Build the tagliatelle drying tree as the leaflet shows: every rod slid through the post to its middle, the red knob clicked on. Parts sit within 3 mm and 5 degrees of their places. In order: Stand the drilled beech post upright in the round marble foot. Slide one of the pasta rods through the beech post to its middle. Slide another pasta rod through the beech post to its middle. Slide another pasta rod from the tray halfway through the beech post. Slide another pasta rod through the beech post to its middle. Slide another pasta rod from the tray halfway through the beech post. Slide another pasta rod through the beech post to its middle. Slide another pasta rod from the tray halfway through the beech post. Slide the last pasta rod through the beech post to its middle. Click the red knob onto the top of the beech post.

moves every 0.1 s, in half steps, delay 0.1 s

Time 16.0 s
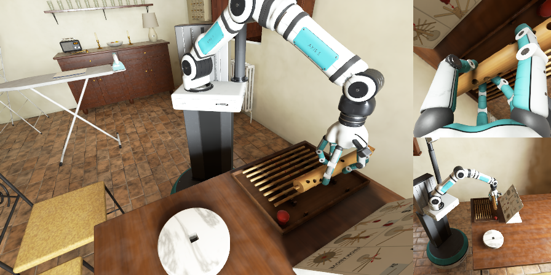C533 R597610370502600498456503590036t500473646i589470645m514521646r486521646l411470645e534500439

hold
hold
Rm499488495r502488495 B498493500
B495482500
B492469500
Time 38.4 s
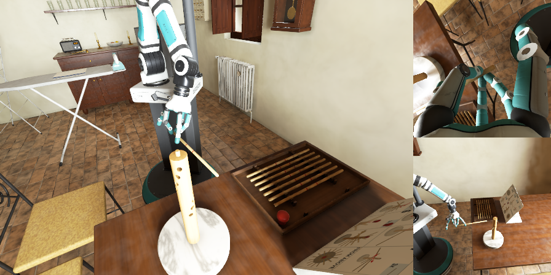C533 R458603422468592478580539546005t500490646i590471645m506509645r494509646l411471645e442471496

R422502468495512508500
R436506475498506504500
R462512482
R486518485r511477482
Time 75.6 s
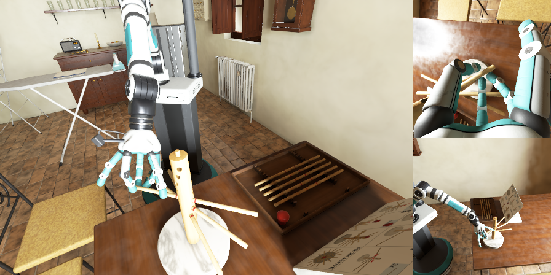C533 R451596344488585449529553580022t500480646i599468639m511515646r489515646l400468639e440490462

R498488508i510497493r501499501l489496492
R495478515i507498495l493497494
R484470520i506498496l497499497
R470466524i505498496
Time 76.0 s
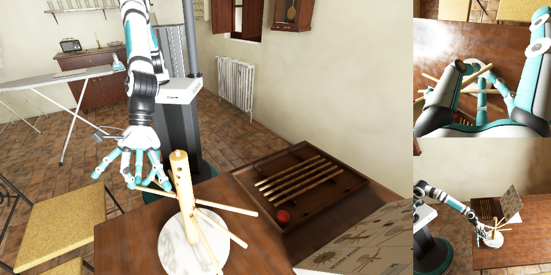C533 R450593346488585448529553580021t500482647i608465633m511515647r489515647l389464631e439488464

R460466531501504497500l496499496
R462468537500508493500l496499496
R487476539500516488500
R518486538498518487500
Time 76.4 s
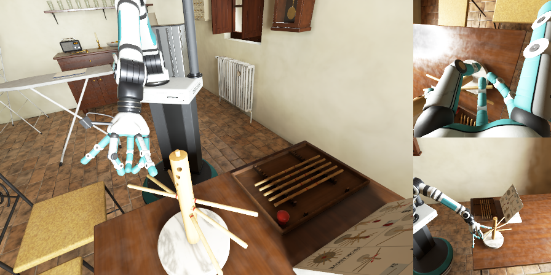C533 R443586354489585449537551577020t500482647i613463629m510515647r490515647l390464632e435481473

R527494530500516488500
R519496521501512490500
R508496512
hold
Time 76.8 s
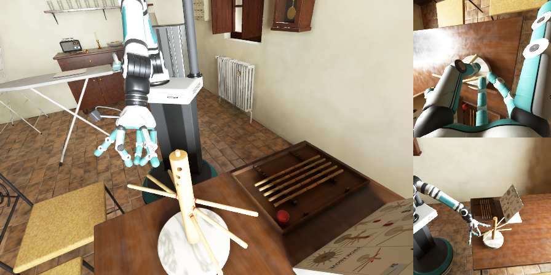C533 R448586358490586450547549574020t500482647i613463629m510515647r490515647l390464632e436480476

R499498503
hold
R499498503
Rt500490503m506508503r494508503
Rt500467507m520527507r480527507
Rt500444504m530541505r470541505
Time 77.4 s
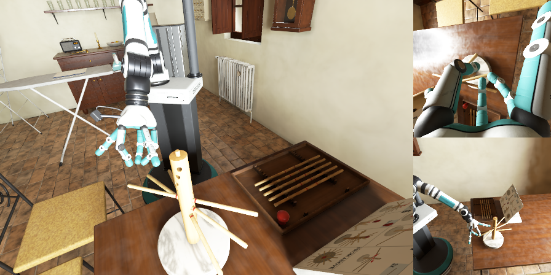C533 R448586358491586450547548574041t500470651i613463629m516523650r484522650l390464632e436479476

Rt500445498m536549497r464549497
Rt500460493m527536493r473537493
Rt500478493
hold
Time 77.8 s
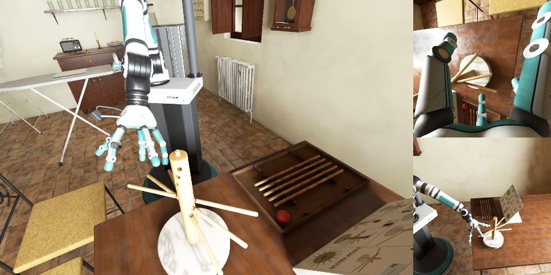C533 R448586358491586450547548574158t500413648i613463629m551570648r449570648l390464632e436479476

hold
hold
Rt500501501m500501500
R501498504499502498500t500507501m499499500r501499500l497499497
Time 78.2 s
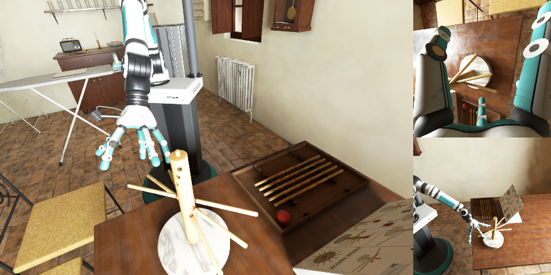C533 R448586358491586450547548574158t500409646i613463629m553572647r447573647l390464632e436479476

R514498510499506496500t500510501m497496500r503496500
R529498519499512491500t500512500m495493500r505493500
R543500529498518487500t500510500m494492500r506492500
R553502534499522484500t500507499m494492499r506491499l498499498
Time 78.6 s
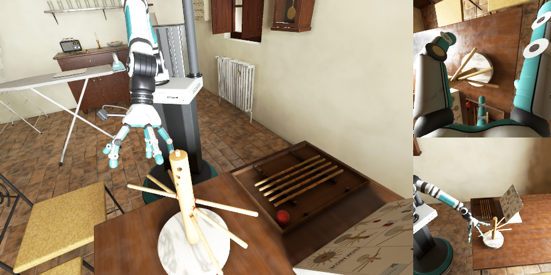C533 R454586362492586450556546569145t500422647i613463629m548566647r452566647l389464631e438478478

R568504542500526478500t500505500m494492500r506491500
R579506549500530474500t500504500m494492500r506491500
R587508553501534473500t500505500m493491500r506492500
R594510556501536473500t500506500m493491500r507491500
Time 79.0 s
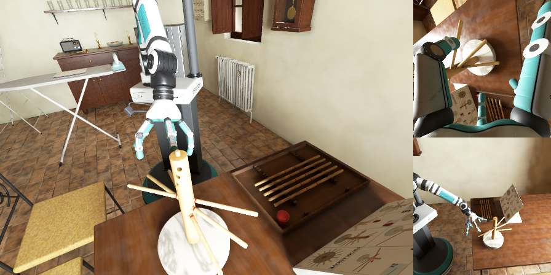C533 R470588371496587451577534554123t500428647i613463629m541556647r459555647l389464631e442477482

R595512558503536472500t500507500m493491500r507491500
R595514558503536472500t500507500m494491500r507491500
R594516556503536472500t500508500m493491500r507491500
R595518558503536472500t500508500m493491500r507490500
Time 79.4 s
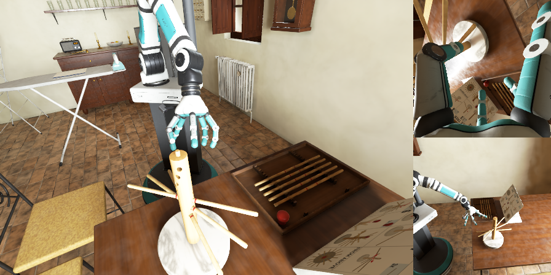C533 R491591383500588453594516531100t500437647i613463629m533545647r467545647l389464631e449477485

R594520556504536473500t500508499m493490499r507490499
R594522556504538473500t500508499m493490495r507490495
R592522557504538473500t500509500m493490491r507490491
R592522557506536472500t500510501m494491490r507491489
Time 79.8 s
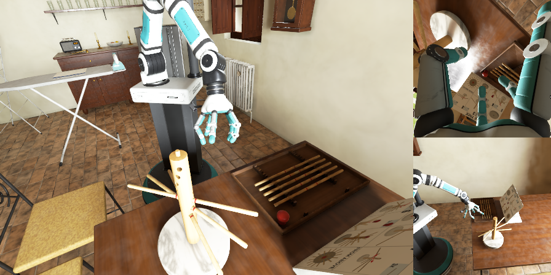C533 R512596395505589455600496503073t500447646i613463629m524533642r476532642l389464631e456479486

R592526557507536474500t500511498m494492490r506492490
R593528554505536475500t500511494m494492494r506492494
R591530555505536475500t500511490m494491497r506492498
R591530555507538474500t500510488m494492499r506492499
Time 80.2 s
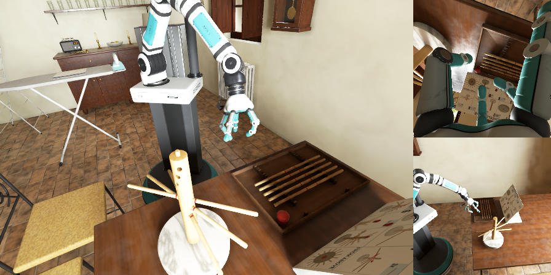C533 R533602407509590457595479475047t500462641i613463629m517523633r484523633l389464631e466483487

R591532555507538474500t500510492m497495500r503495500
R592534553507538474500t500510495m497496499r503495499
R590536554507538474500t500508499m497496500r503496500
R588538555507538474500t500506500
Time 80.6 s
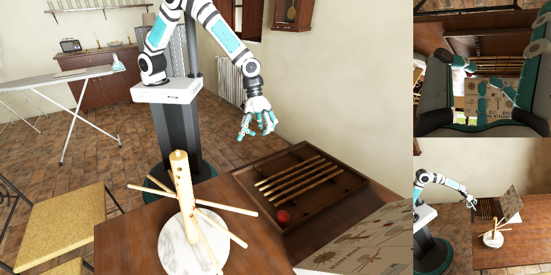C533 R553610419513590458578465448029t500474633i613463629m512517633r488516633l389464631e478490488

R587538553507538474500t500505500m498498500
R585538550508536476500t500506500
R577536545508534476500t500503500
R566536538507530478500t500502498i499501501m498497498r502498498l499500499
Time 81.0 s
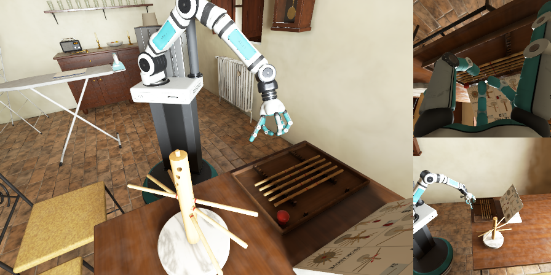C533 R571619429517589459554456428021t500480633i613463629m511515633r490514633l389464631e489499491

R551536524504522483500t500502500i500501500m500499500r500500499l498500498
R538536511502514489500
R523532502503508493500i501500499m501501501r499501501l497499497
R511524495
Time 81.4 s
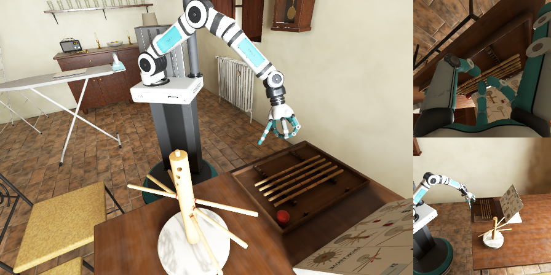C533 R581627432519589459540455420019t500482633i613464629m510514633r490514632l389464631e495507491

R504512495
R499502498499500498500
hold
hold
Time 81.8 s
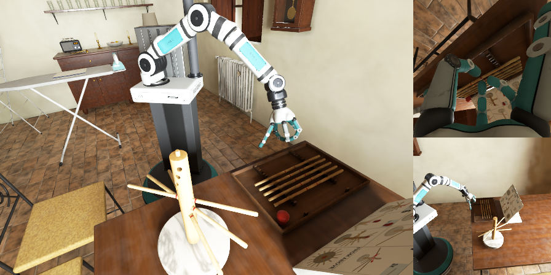C533 R581629432520589459539454420020t500482633i613464629m511514633r489515633l388464630e496509490

hold
hold
hold
R497500499
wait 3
B501504500
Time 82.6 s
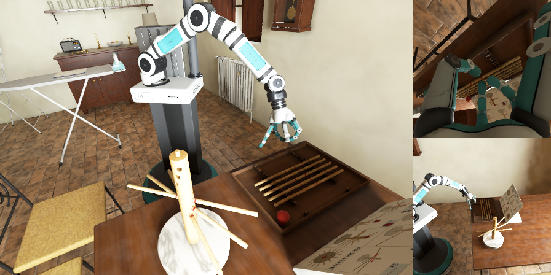C533 R581629431520589459539454420020t500482633i613464629m511514633r489515633l388464630e496509490

B504515500
B507529500
B510541500
B511546500
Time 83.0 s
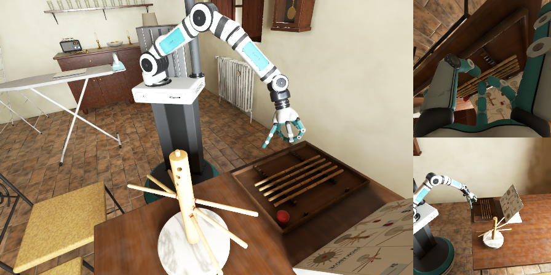C533 R586628429520589459539454420020t500482633i613464629m511514633r489515633l388464630e502509487

B510543500
B508534499
B505520499
hold
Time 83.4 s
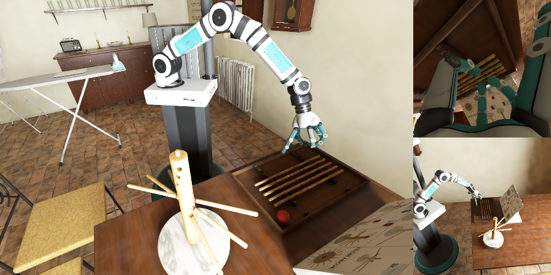C533 R605629419520589459539454420020t500482633i613464629m511514633r489515633l388464630e519508478

hold
hold
hold
hold
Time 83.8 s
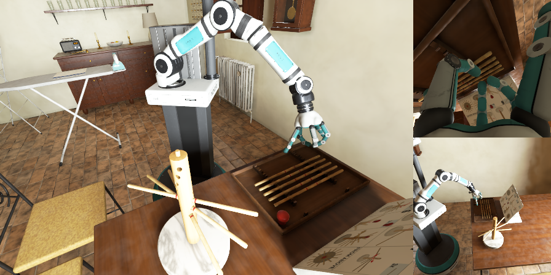C533 R604628419520589459539454420020t500482633i613464629m511514633r489515633l388464630e519508478

hold
hold
hold
hold
R501512497
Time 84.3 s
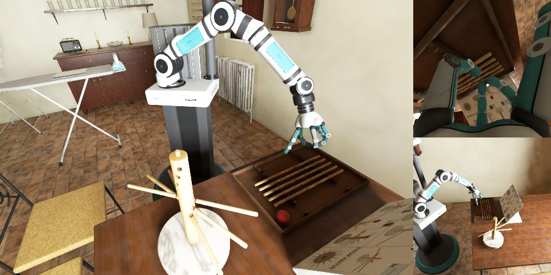C533 R604629419520589459539454420020t500482633i613464629m511514633r489515633l388464630e519508478

R504526495
R506532494
R506532494
R505528492502500499500
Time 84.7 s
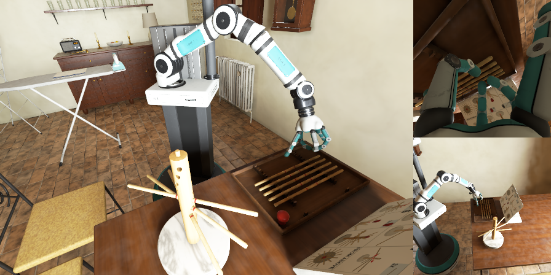C533 R606634418520589459539454420020t500482633i613464629m511514633r489515633l388464630e521512477

R503524493
R503520493
R503518493
R503514493
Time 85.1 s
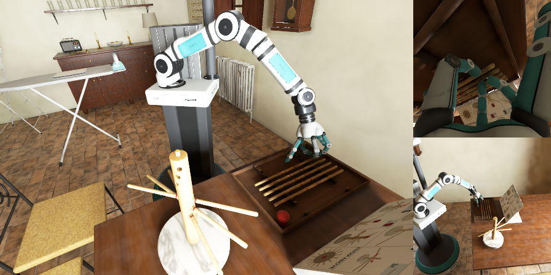C533 R607639416520589459539455420020t500482633i613464629m511514633r489515633l388464630e523517475

R503510493
R501506497
hold
hold
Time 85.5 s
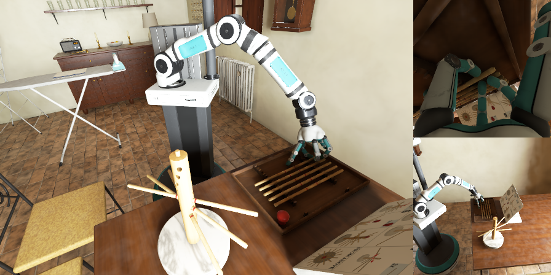C533 R608643415520589459539455420020t500482633i613464629m511514633r489515633l388464630e524520474

Rt500502500m499499500r501498500l499500499
Rt500505500m497496500r503496500
Rt500505500r503496500
Rt500505500m497496500r503496500
Rt500505500m497496500r503496500
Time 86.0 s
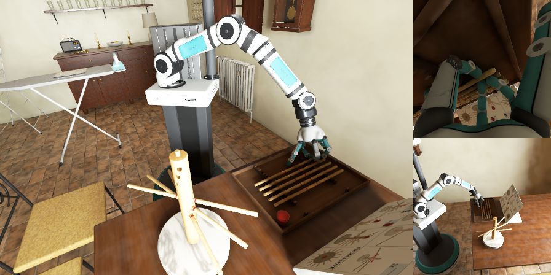C533 R607642415520589459539455420012t500487633i613464629m508511633r492511633l389464631e524520474

Rt500501500m497496500r503496500
Rt500504497i499500501m498497497r502497497
Rt500510490i495501504m494492491r506492491l501500501
Rt500516485i494502505m491489486r509488486l504501503
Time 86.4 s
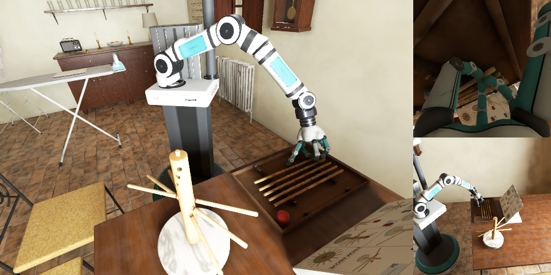C533 R608642415520589459539455420007t500488633i612464629m507509633r493509633l389464631e524520474

Rt500516485i494502505m491488486r509487486l507502505
R498496501t500516486i494502505m490487486l507502506
R497488502t500516487i494502505l506502505
R498480504i494502504l506502505
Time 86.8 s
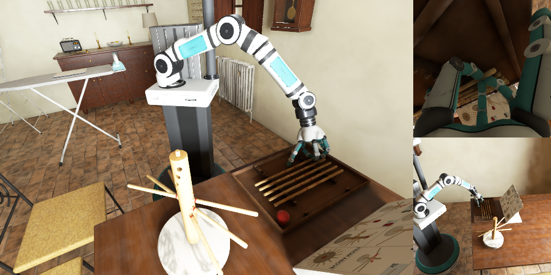C533 R607642415520589459539455420006t500490631i605466636m507509633r493509633l393466635e524519474

R496472505i494502504r510486486l506501504
R496464505i493502504
R496454505i493502504r509486486
R498450504t500514488i493502504
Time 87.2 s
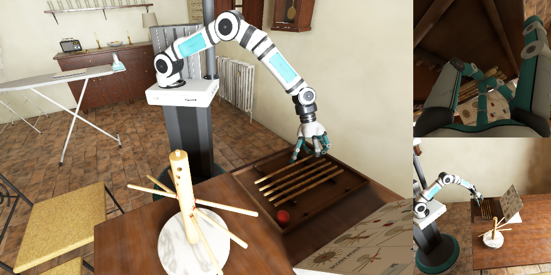C533 R607636416520589459539455420006t500490631i598468641m506510632r494510633l403468642e522514476

R498454501i493502504l497499498
R498462501
R498478501
R498490501
